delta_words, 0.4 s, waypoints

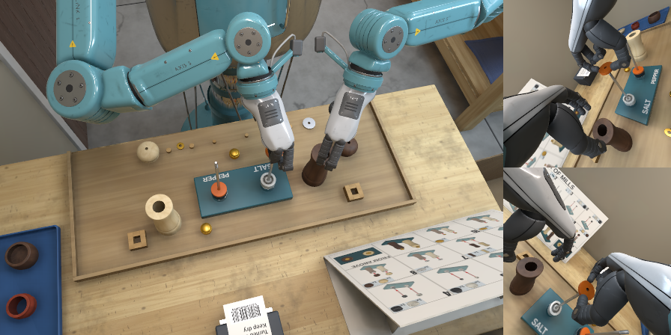R 66 624 311, 4 100 -1, 32 -2 -95, 17, tips 17 24 106, 18 68 108, 6 45 63. L 175 644 341, 0 100 0, 26 0 96, 63, tips 15 -8 124, 23 -86 126, 6 -86 125. Base. Camera 819, 3 91 41, 100 -4 0

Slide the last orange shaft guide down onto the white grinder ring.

R down 9 close 15t500503499i501495498m500500500 L right 26 up 1 away 6 tipaway 0 open 1t500501500i500500500m500500500 B500500500
